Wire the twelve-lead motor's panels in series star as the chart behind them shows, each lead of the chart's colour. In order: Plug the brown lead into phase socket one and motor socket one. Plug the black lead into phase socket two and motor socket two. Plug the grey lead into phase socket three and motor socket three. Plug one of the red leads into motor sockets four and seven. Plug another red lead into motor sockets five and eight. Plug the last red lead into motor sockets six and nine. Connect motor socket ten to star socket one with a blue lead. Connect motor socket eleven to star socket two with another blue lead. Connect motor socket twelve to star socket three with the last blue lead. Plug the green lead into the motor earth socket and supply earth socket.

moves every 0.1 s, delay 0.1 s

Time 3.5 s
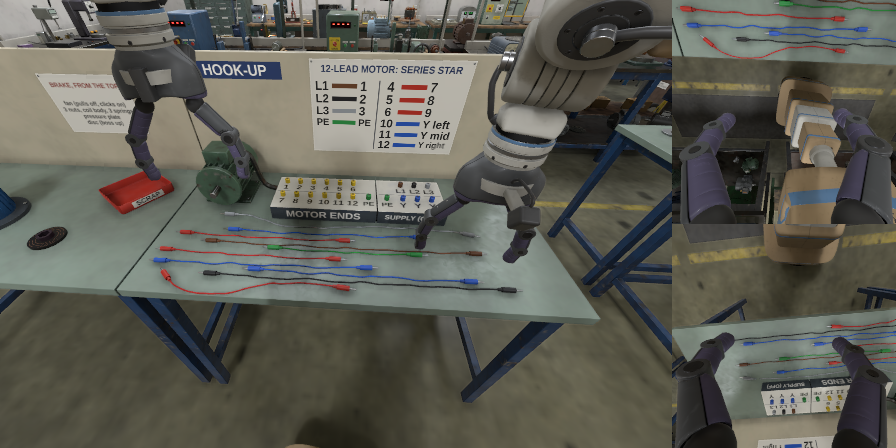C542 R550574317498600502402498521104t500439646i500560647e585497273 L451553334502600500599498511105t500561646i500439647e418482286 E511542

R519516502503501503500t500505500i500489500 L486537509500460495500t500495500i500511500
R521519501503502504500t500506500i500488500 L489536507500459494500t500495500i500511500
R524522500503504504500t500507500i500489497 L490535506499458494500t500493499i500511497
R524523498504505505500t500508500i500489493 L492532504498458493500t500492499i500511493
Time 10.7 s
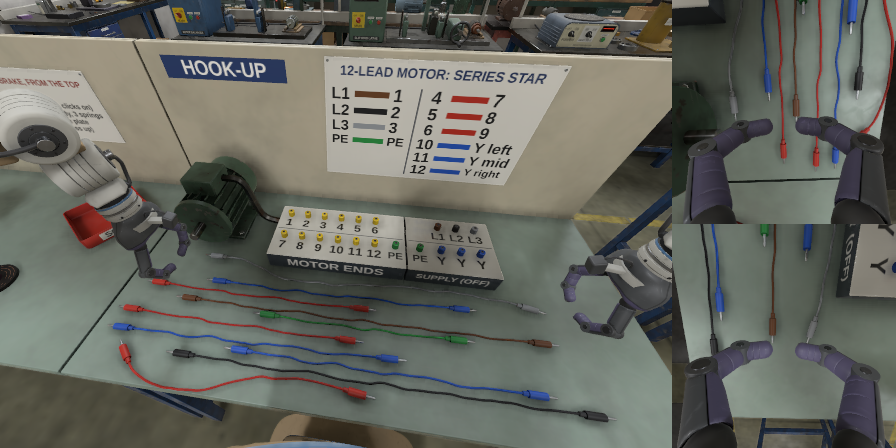C550 R603614311479598502510500600022t500481630i500519630e633527260 L415613329521598498490500400022t500520630i500481630e375527285 E505551

hold
hold
hold
hold
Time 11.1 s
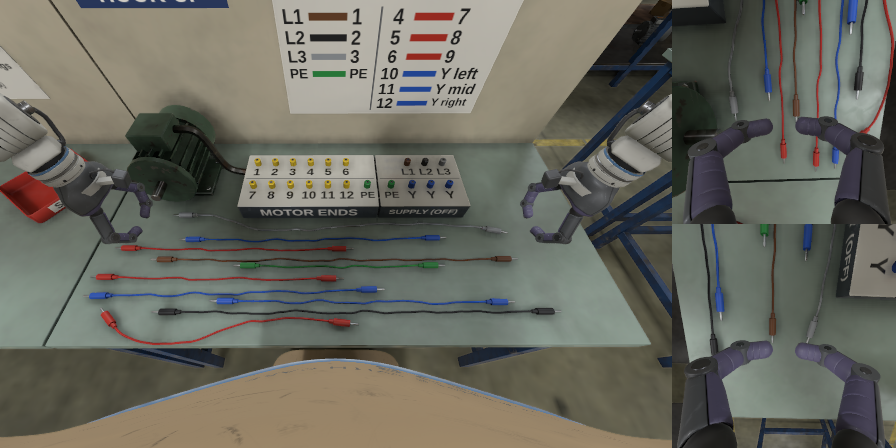C557 R596611321479598500501500600022t500481630i500519630e630525273 L407611323521598500499500400022t500520630i500481630e371525276 E500557

hold
hold
R498507496503500503500 L502507496503500497500
R495517492506500506500 L503517492505501494500
R491526488 L505527487
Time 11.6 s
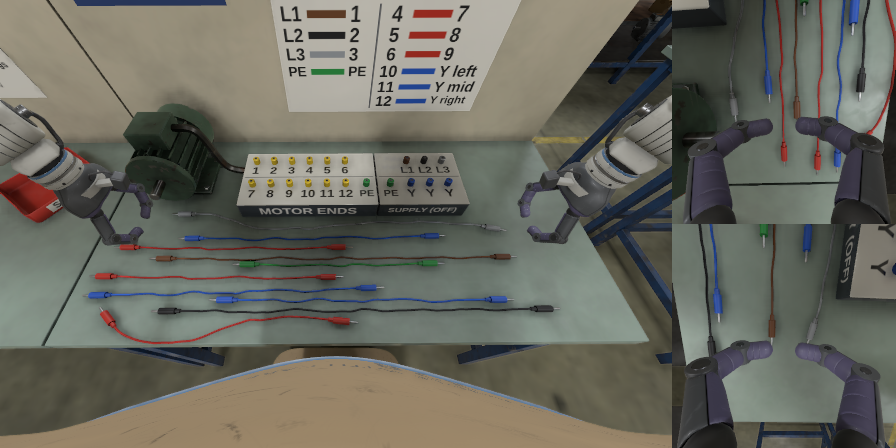C557 R595615320476597504501496600022t500481630i500519630e633528270 L407615322525597503498503400022t500520630i500481630e368528273 E500557

R489530487 L507531486501500499500
R490530490497499497500 L506531489498499503500
R493523492495499495500 L505524492496499505500
R496513495496500496500 L503513495497499504500
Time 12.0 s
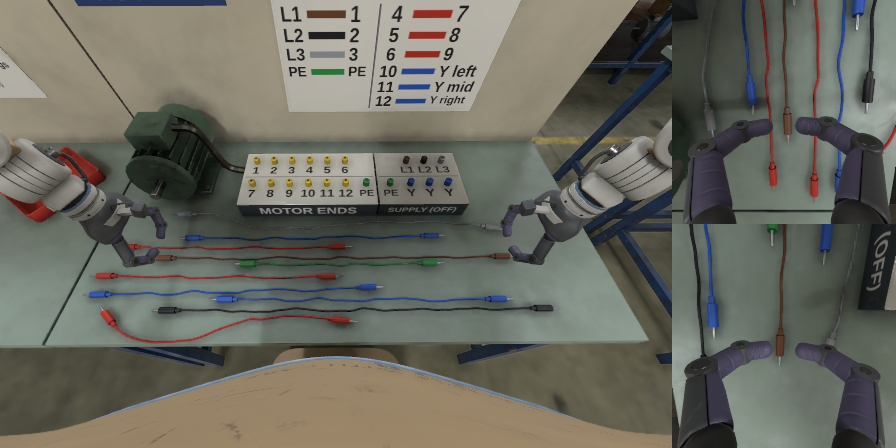C557 R591627316478598501500499600022t500481630i500519630e631533274 L410627318522597501499501400022t500520630i500481630e370533275 E500557

hold
hold
hold
hold
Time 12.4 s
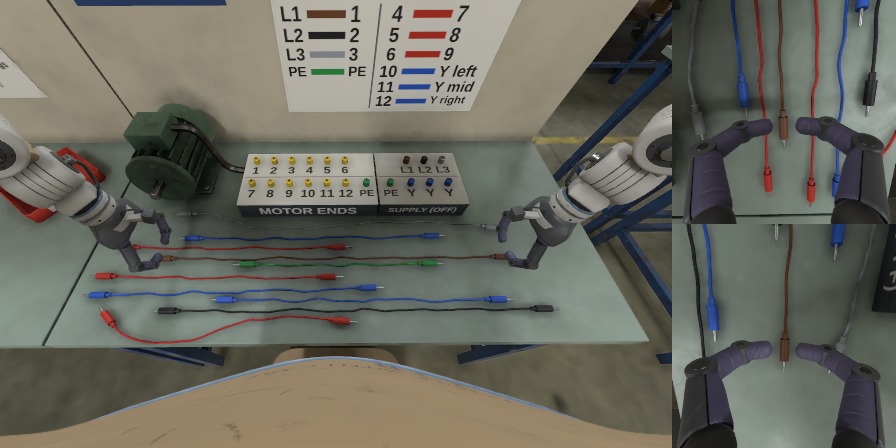C557 R591628316479598500500500600022t500481630i500519630e630534275 L410628317521598500499500400022t500520630i500481630e370534276 E500557

hold
L500499500
R499499500 L500499500
hold
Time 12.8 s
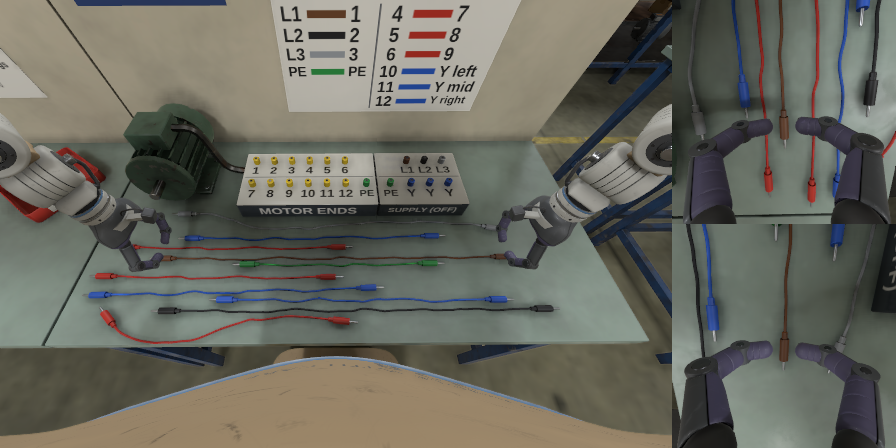C557 R591628316479598500500500600022t500481630i500519630e630534275 L410629317521598500499500400022t500520630i500481630e370534276 E500557

hold
hold
R500509499500500491500 L500509499500500509500
R500520499501500483500 L500520500500500517500
R499526500501500483500e474507529 L500527500500500517500e525507531
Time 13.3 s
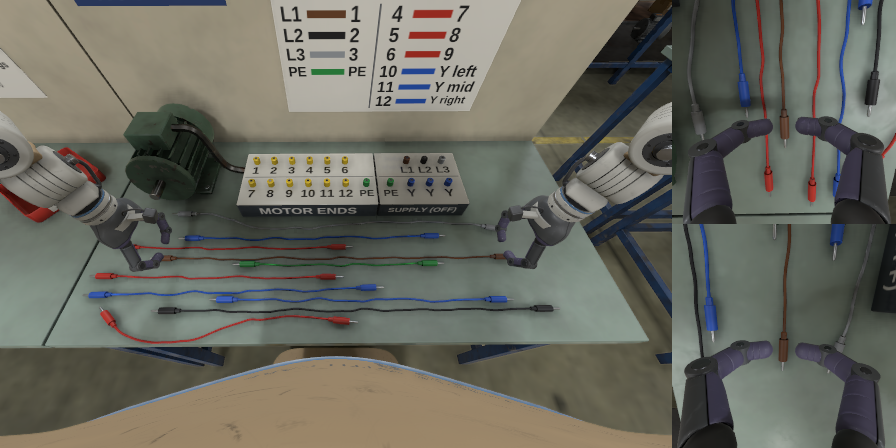C557 R591631316487599500500500600022t500481630i500519630e626535280 L410631317513599500499500400022t500520630i500481630e374535282 E500557

R499524500500500489500 L500526500500500511500
R499519499500500494500 L500519499500500506500
R500513497 L500513498
R501506498 L500505498
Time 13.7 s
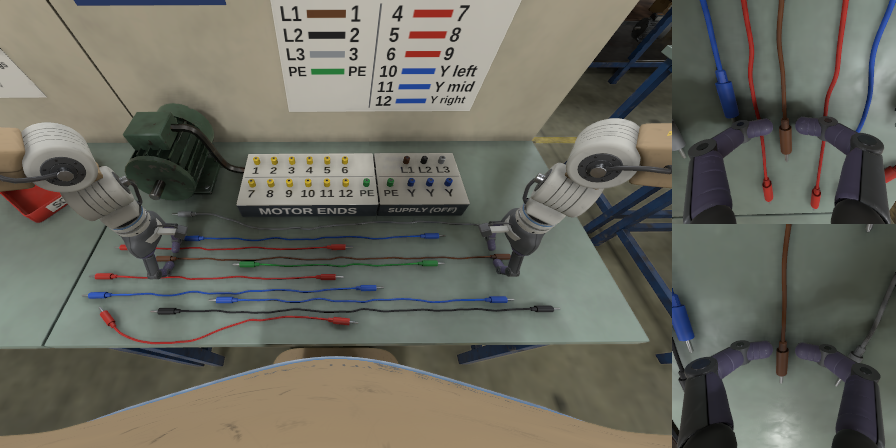C557 R591641316502600500500500600022t500481630i500519630e620538286 L409641317499600500499500400022t500519630i500481630e380538287 E500557

hold
Rt500499501i500500501 Li500500502
Lt500501502
R500501499t500504501i500496501 Lt500496502i500504502
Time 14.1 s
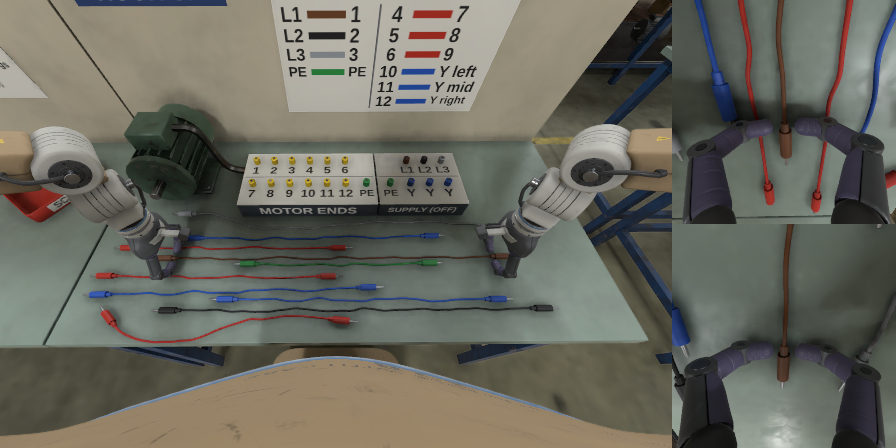C557 R591642316502600500501500600021t500481629i500519629e620538286 L409642318499600500499500400022t500519629i500481629e380538288 E500557

R500499499 L500500498t500496501i500504501
R500498499 L500498498
R500498499t500503501i500496501 Lt500497501i500504501
Ri500496501 Li500504500
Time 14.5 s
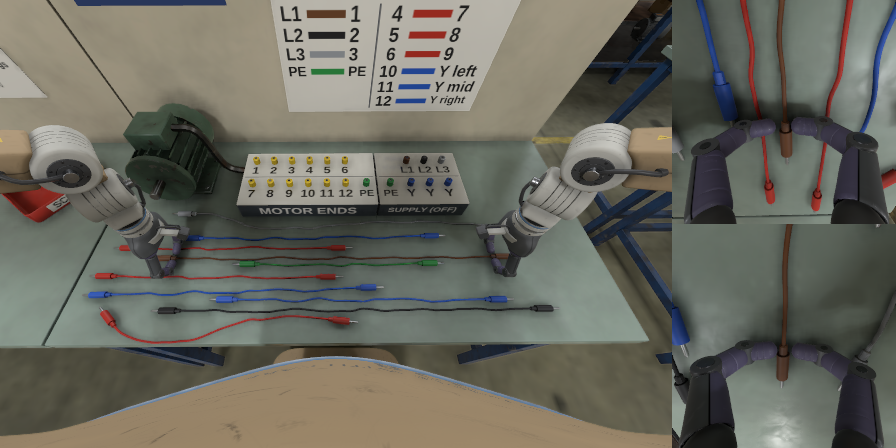C557 R591641316502600500500500600013t500485630i500515630e620538286 L409641318498600500499500400014t500515630i500485630e380538287 E500557

Rt500503501i500496501 Lt500497500i500505500
Rt500503500i500495500 Lt500497500i500505500
Rt500504500i500495500 Lt500496500i500504501
R500498499t500499499i500499499 L500498499t500496500i500502501
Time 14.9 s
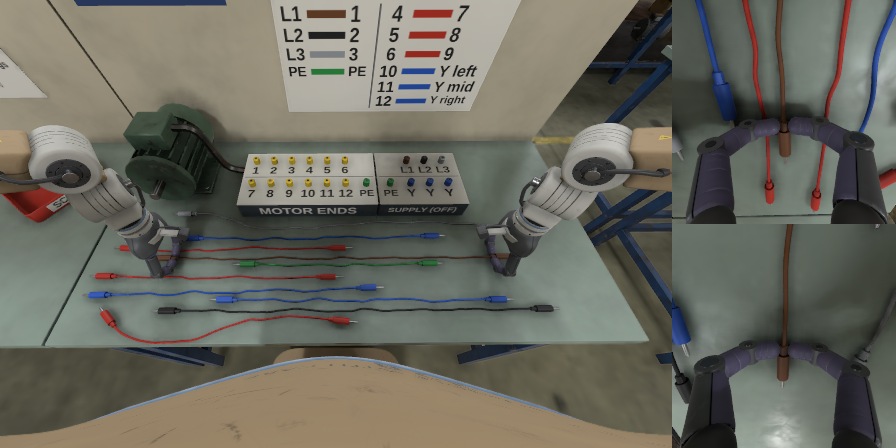C557 R591641316502600500500500600005t500488630i500511631e620538286 L409641317499600500499500400006t500511630i500489630e380538287 E500557

R500493499t500504497i500492495 L499493498t500496497i500508496
R500487499500500502500t500509493i500484489 L499487498500500498500t500491493i500517490
R501478499500500505500t500513491i500480486 L500478499500500494500t500486490i500523484
R501471498500500509500t500513492i500480487 L499471499500500490500t500488492i500519487
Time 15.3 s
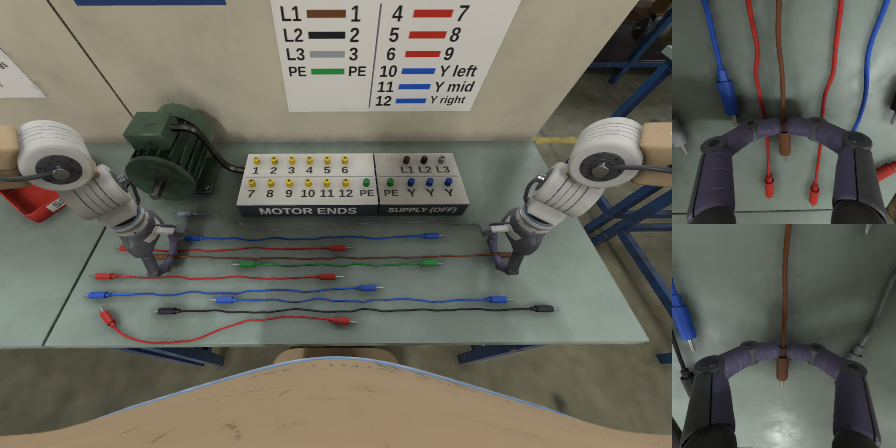C557 R591636316498600500500500600002t500489629i500508629e623536283 L409636317502600500499500400001t500509629i500492630e377535284 E500557

R501469498500500514500t500513492 L499469499500500486500t500490494i500516490
R501472499500500516500 L499472499500500485500t500489493i500518488
R501482500500500511500t500513492 L499482500500500489500t500488492i500520486
L500493500t500487491i500521485
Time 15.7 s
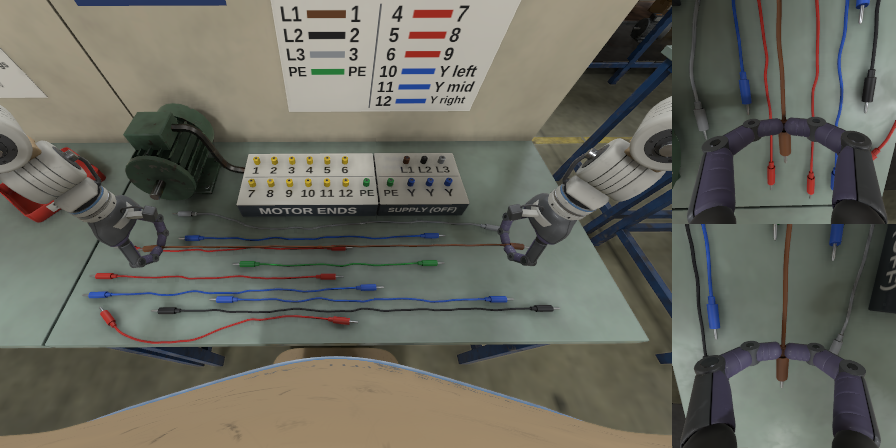C557 R591626316480598500500500600001t500490629i500508629e630532275 L409626317520598500499500400001t500509629i500492630e370532276 E500557

R500498500t500512493i500482489
Rt500509496i500487493 Lt500490494i500517489
Rt500506497i500491495 Lt500493496i500512493
Ri500490495 Lt500494497i500510494
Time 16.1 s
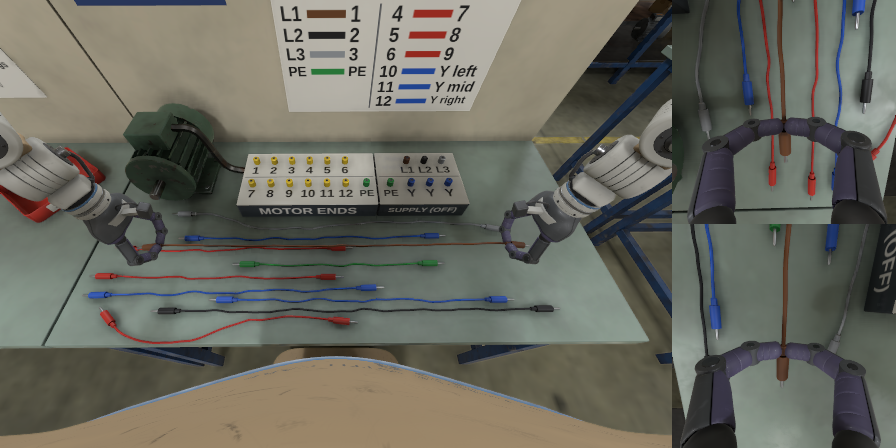C557 R591625316480598500500500600002t500490630i500508630e630532274 L409626317521598499499500400001t500509629i500492630e370532276 E500557

R500499498t500507496 L499498498
R501499498 Li500511494
R501499498 L500499498
hold
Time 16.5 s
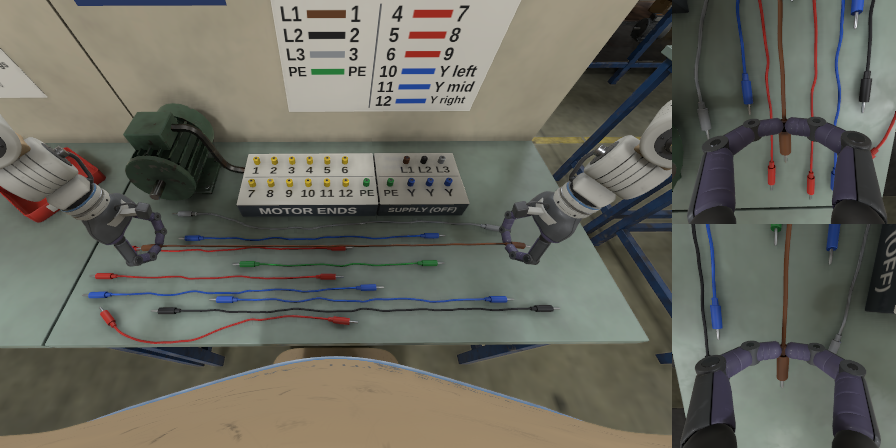C557 R591626316480598500500500600002t500490630i500508630e630532274 L409626317521598500499500400001t500509630i500492631e370532275 E500557

hold
hold
hold
hold
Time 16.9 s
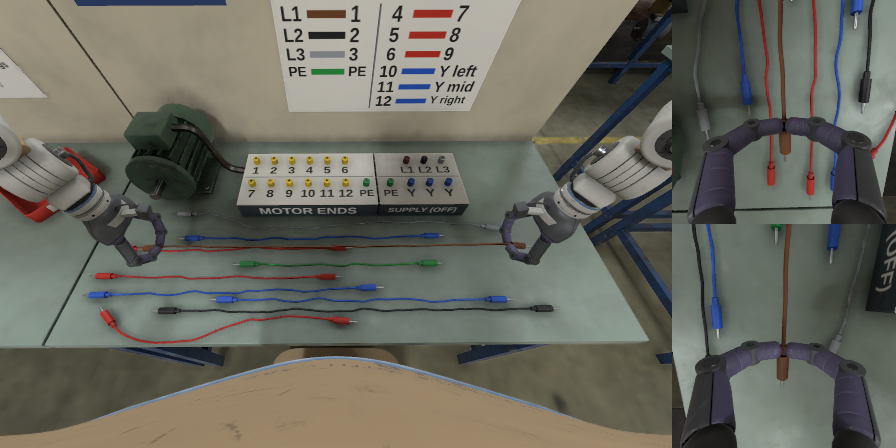C557 R591626316480598500500500600002t500490630i500508630e630532274 L409626317521598499499500400002t500510630i500491631e370532275 E500557

hold
hold
hold
hold
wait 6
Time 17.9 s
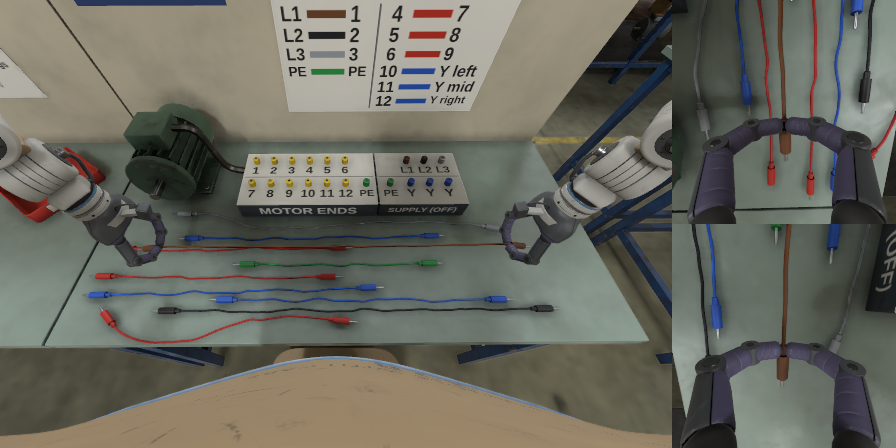C557 R591626316480598500500500600002t500490630i500508630e630532274 L409626317521598499499500400002t500510630i500491631e370532275 E500557

hold
hold
hold
hold
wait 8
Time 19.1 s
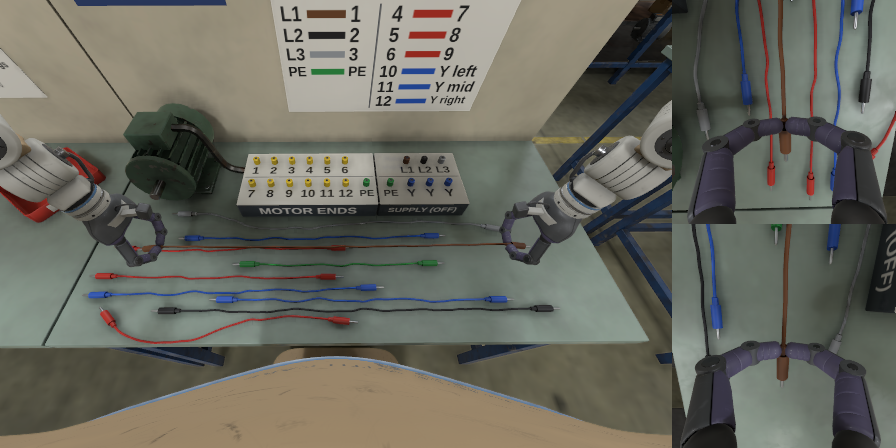C557 R591626316480598500500500600002t500490630i500508630e630532274 L409626317521598499499500400002t500510630i500491631e370532275 E500557

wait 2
R500492501501500502500 L501490502503496496500
R501484504503500503500 L502482504505491491500
R502479506504501504500e505491492 L503476506507487486500
R503477508505502504500 L505475508508484483500t500493495i500511493
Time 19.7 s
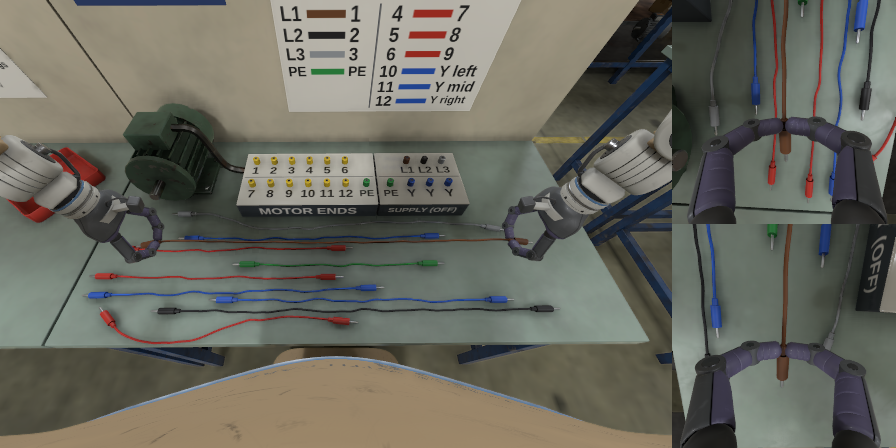C557 R591621318476597504501497600002t500490630i500508630e632531271 L410620319531595508510505401002t500510630i500491631e365532268 E500557

R503477510505502505500 L506475509509481482500t500492495i500512492
R503478510504501505500 L507476509509480483500t500491494i500514491
R504478511504502506500 L508477510510479483500t500489493i500516489
R505479512504503506500 L508479510509479484500t500488492i500518487
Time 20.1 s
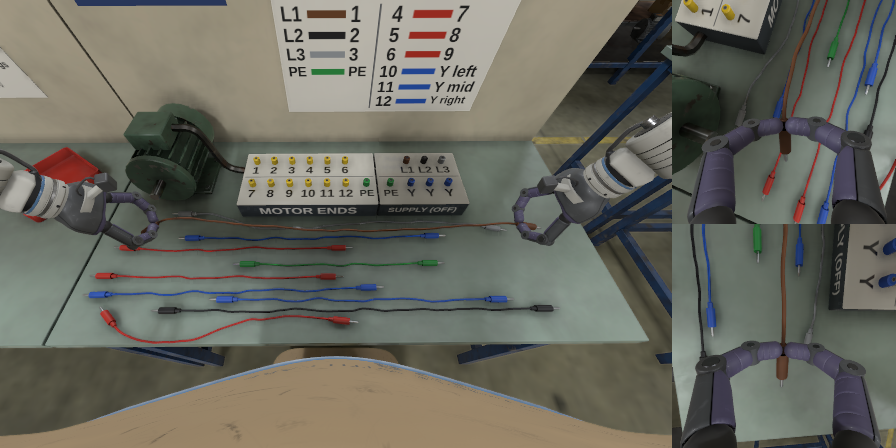C557 R592612323470595511504490599002t500490630i500508631e635528267 L414610324548582531540511409002t500510630i500491631e360535254 E500557

R505480513504503507500 L509480510509478485500t500487491i500520485
R504480513504503507500 L510481511509477486500t500486489i500522483
R504480514504503507500 L511481511510477487500
R505480516504504507500 L511481512510477487500
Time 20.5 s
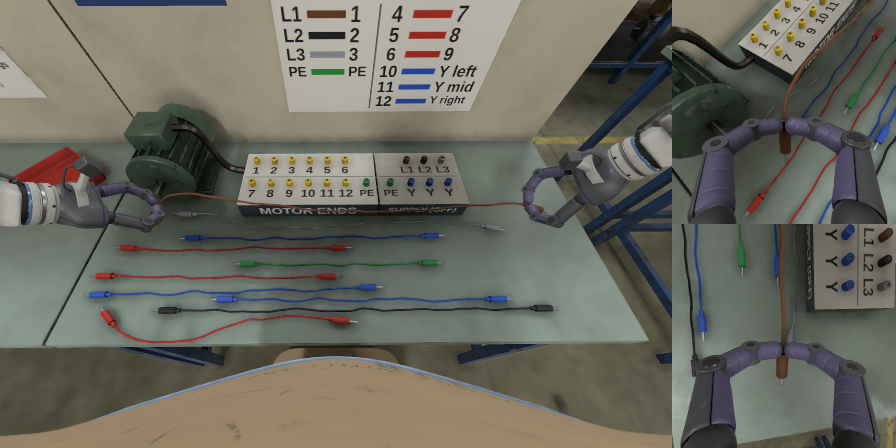C557 R594603329461590518510485598002t500490630i500508631e636528265 L418602330548567557569510428002t500509630i500491631e358537244 E500557

R505481517503504508500 L512481513510476488500t500486490
R505481518503505509500 L513482515510475490500
R504481520503506510500 L514482517510475492500
R504481522502507511500 L515482520510475493500e507504539
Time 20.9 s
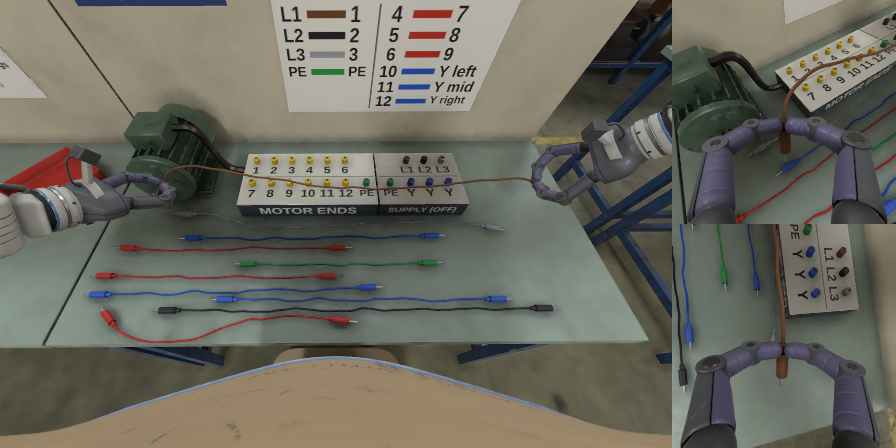C557 R596596337452584524519483597002t500490630i500508631e636528265 L423594337533551579590506458002t500509630i500491631e358538247 E500557

R504480527502508512500 L517481525511474494500
R504481530502508511500 L516481528511475496500
R502485527501508510500 L513487524508481498500
R501488524500507508500 L510491521505486499500e527530541
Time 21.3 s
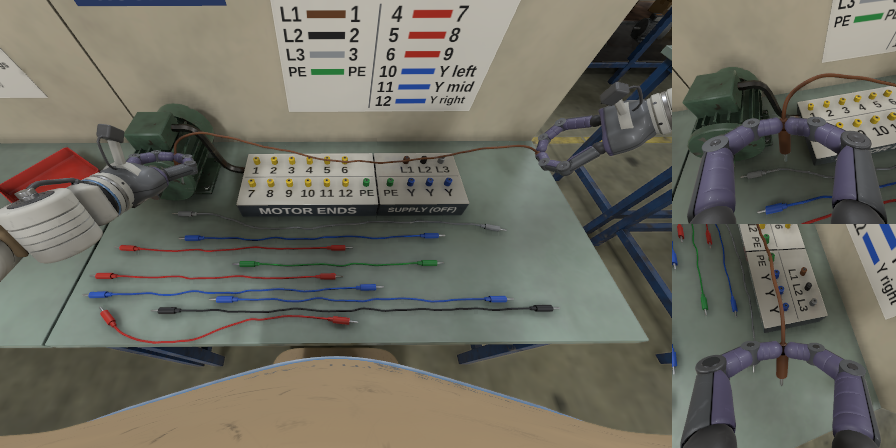C557 R597588349442575532532485593002t500490630i500508631e633528270 L429588348508538592599503490002t500509630i500491631e366545269 E500557

R500491521500506507500 L509490521505489500500e531528537
R499491521500506506500 L508490522505490500500e540523545
R498492524499507507500 L510492525504491501500e540520538
R496492531498510508500 L513493533502492502500e529526519
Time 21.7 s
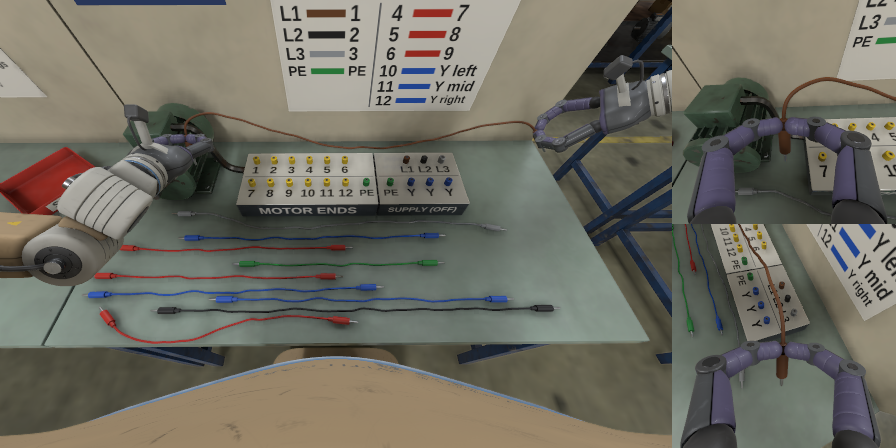C557 R597585359438569537542490590002t500490630i500508631e628528277 L433584357495534594600503504002t500509630i500491631e380554284 E500557

R494493537498511509500i500489493 L514493539501492502500
R489495537499512509500t500509494i500486491 L511494539500494501500
R486499534499512508500t500510493i500484489e477511522 L510497536498496501500
R483501532499512508500t500512492i500482488e476513520 L509499534497498501500
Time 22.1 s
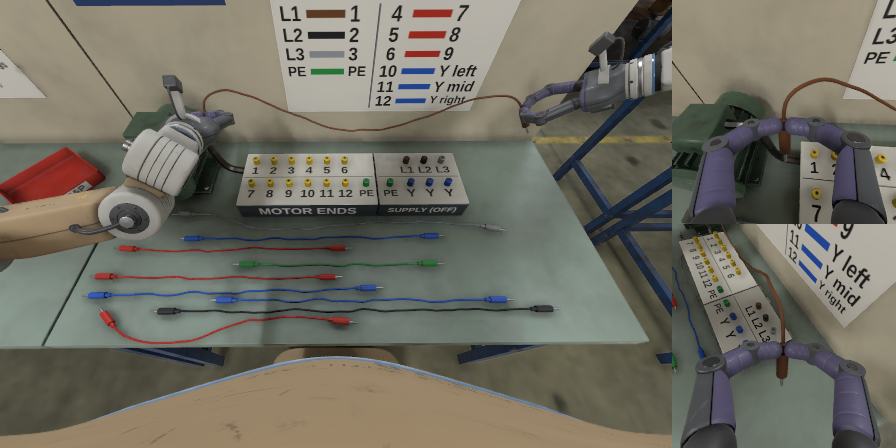C557 R594584375436562545556499583002t500490630i500508631e619531287 L438583373486536592599505514002t500509630i500491631e392571285 E500557

R474504531500515509500t500513491i500480486e487519512 L511502533497499500500
R462509530502519511500t500514490i500479484 L512508532497500500500
R453512522505521511500 L513510526500501500500
R451512512508521510500e509554483 L513512516503501500500
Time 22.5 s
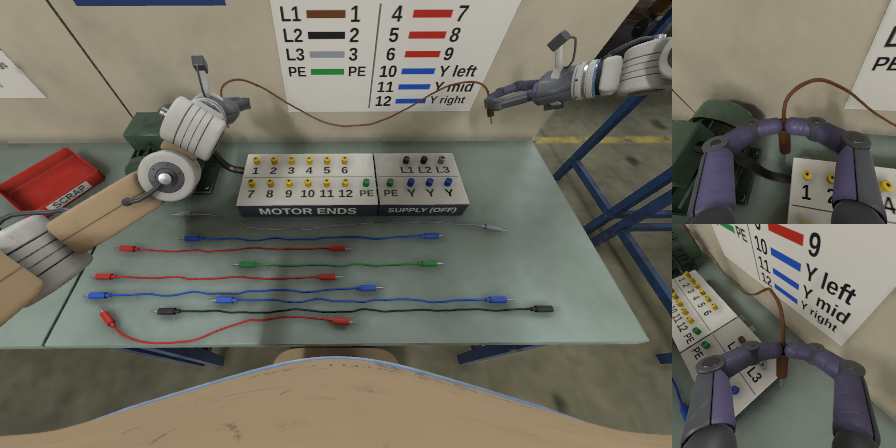C557 R580588388440552560574508567002t500490630i500508631e617542288 L443587386484540590599505515002t500509630i500491631e405578287 E500557

R449512502512520510500e504562479 L512514507506501500500
R451513495515518510500e494564479 L510516499509501501500
R454516489517515509500e486562478 L509519493513501500500
R457519485520513508500e478558479 L507521489516500500500
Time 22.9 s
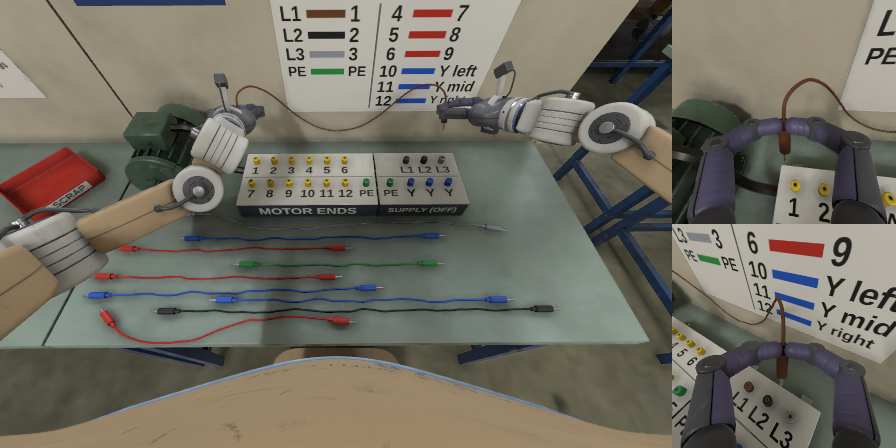C557 R560594388452532582587508548002t500490630i500508631e616567279 L448594387485529595599503515002t500509630i500491631e408579289 E500557

R464522482521510507500 L505525485518500500500
R473523482520506505500 L503524484518500501500
R484520486516503502500 L502520487514500501500
R491517490510502500500 L502516492509500500500
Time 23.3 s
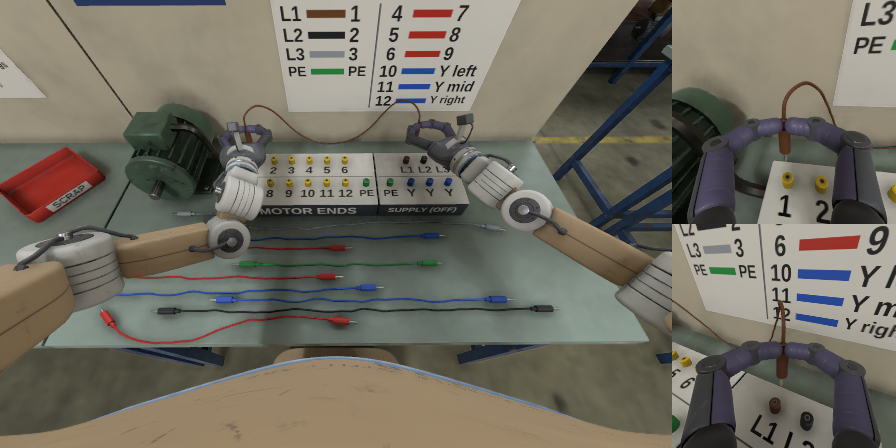C557 R549603383459507591591503541002t500490630i500508631e606585272 L450604382485506599599500515002t500509630i500491631e415586285 E500557

R496510495505501500500t500512492i500482488 L501509496
Rt500508495i500487492 L500503498
Rt500507496i500489494
L499499499
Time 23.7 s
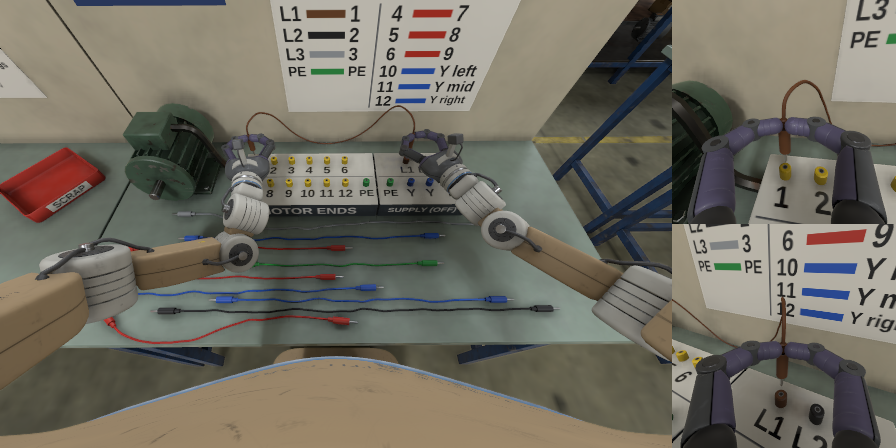C557 R548606382460503592592501540002t500490630i500508631e603588271 L450606381485503599599499515002t500509630i500491631e417588283 E500557

hold
Li500523482
R499498499
L499498499
R499497499
L499498499
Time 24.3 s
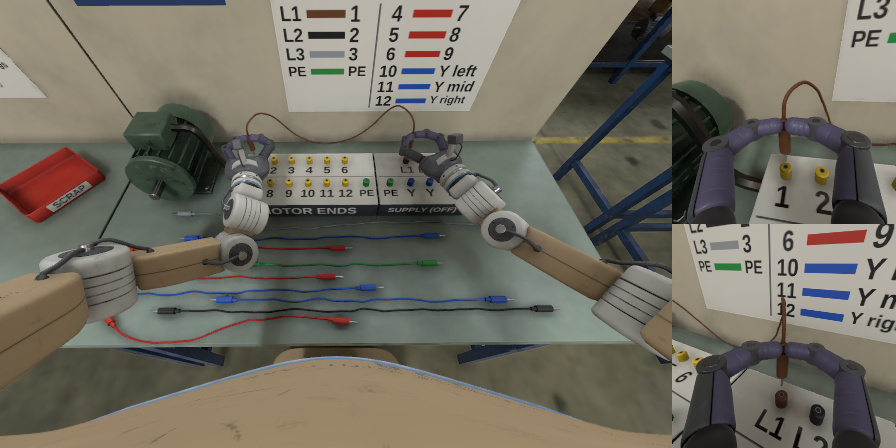C557 R548606382460503592592501540002t500490630i500508631e603588271 L450606381485503599599500515002t500509630i500491631e417588283 E500557

R499498499
hold
R499500499 L499500499
R500503497500499499500 L499502500501499501500
R501505496 L500504500
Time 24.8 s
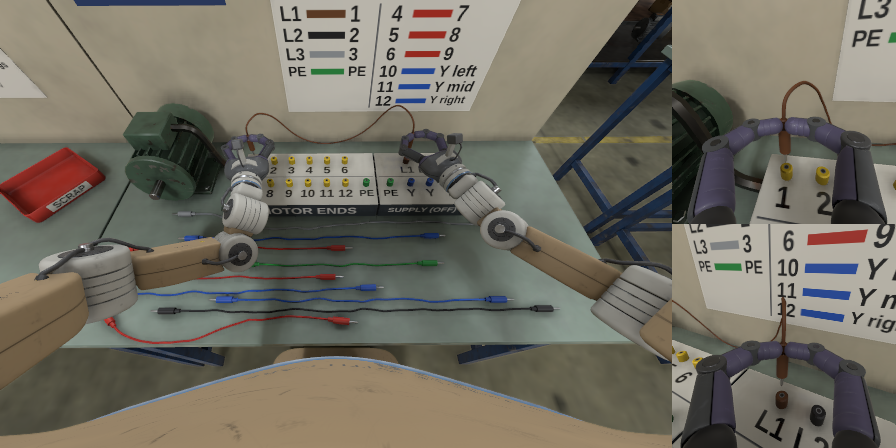C557 R548607382459503591591501540002t500490630i500508631e603588271 L450607382485502599599500515002t500509630i500491631e418588283 E500557

R501506497500500499500 L500505499
R500505498 L500505499
R499505499 L500505499
R500504499 L500505498e503499501
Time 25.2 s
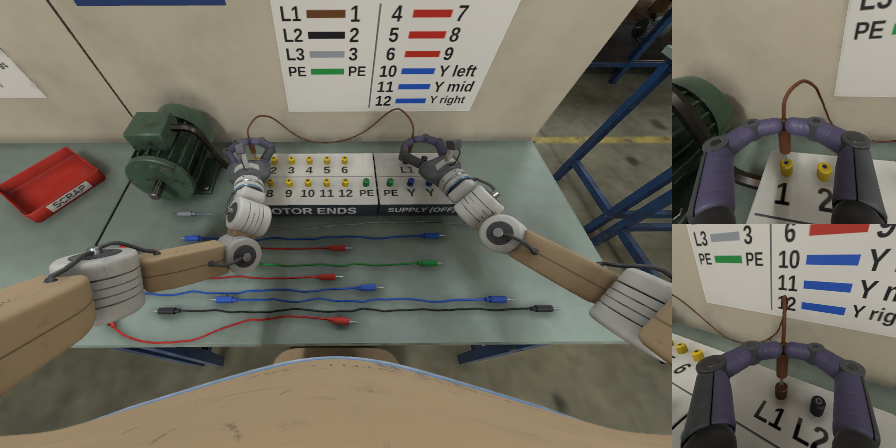C557 R548610381459503591591500541002t500490630i500508631e602589270 L450610382484502599599500516002t500509630i500491631e420589282 E500557

R500504498 L499505498
R500503498 L499502498
L499501498
Rt500508495i500487492
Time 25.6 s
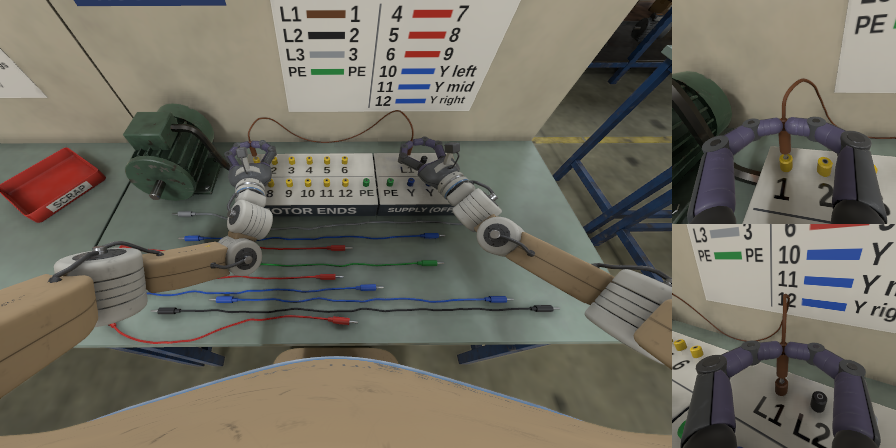C557 R548611381459503591591500541002t500490630i500508631e601589271 L450611382484502599599500516002t500509630i500491631e421589283 E500557

Rt500510494i500485490 L500500499
Rt500511492i500483488
R500501498t500513491i500480485 L500501498
R500503498t500514490i500478484 L499502498
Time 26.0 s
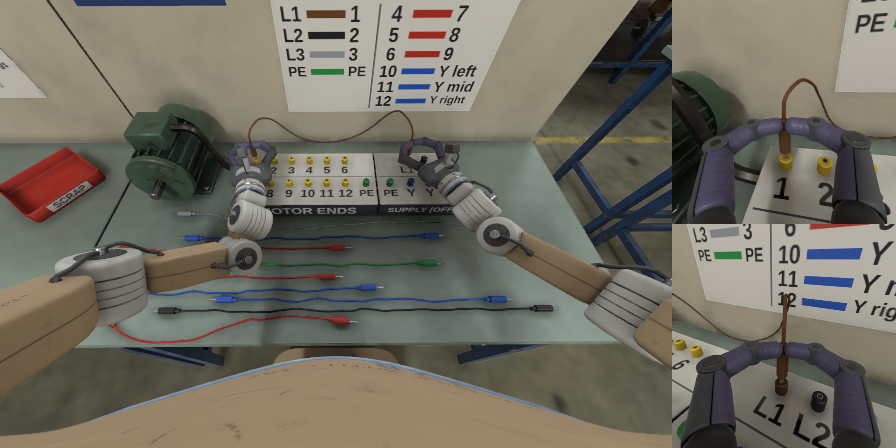C557 R548612381459503591591500541002t500490630i500508631e601589270 L450612382484502599599500516002t500509630i500491631e421589283 E500557

R500505498i500479484 L499504498
R500506498t500510493i500484489 L500505498
R500507498t500507495i500488492 L500507498t500487491i500523481
R499510498t500509494i500486491 L500510499499500500500
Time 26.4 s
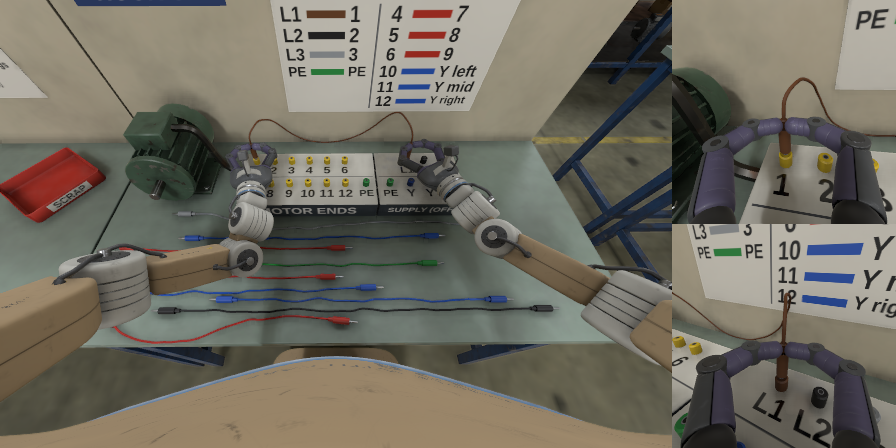C557 R548613382459502591591500541002t500490630i500508631e600590271 L450614382484501599599500516002t500509630i500491631e422590282 E500557

R499511499t500510493i500484489 L499510499
R500508499t500512492i500482487 L499508498
Rt500513491i500480485 Lt500486490i500522483
Rt500514490i500478483
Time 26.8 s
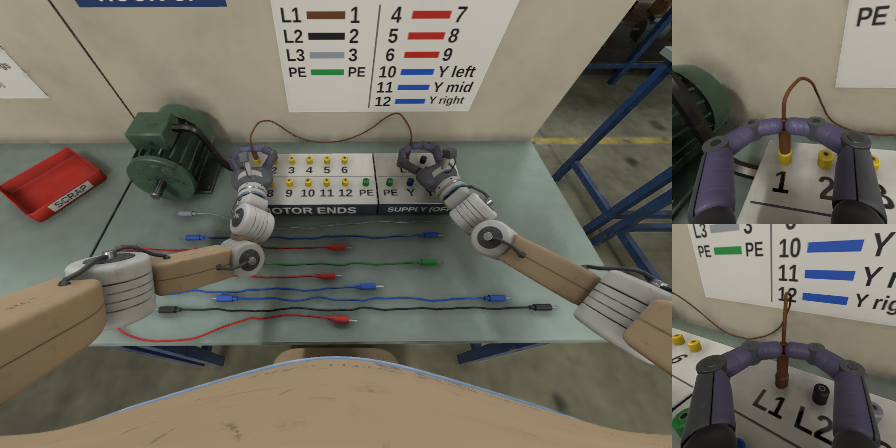C557 R548615382459502591591500541002t500490630i500508631e598591272 L450615383484501599599499516002t500509630i500491631e423590283 E500557

hold
R500506499t500509494i500486491 L499506498t500491494i500514491
R500502499t500502499i500497499 L499502498t500498499i500503499
R500499498t500498500i500502500 L499499498t500502500i500498500
R500498498t500496500i500504500 L499498498t500504500i500496500
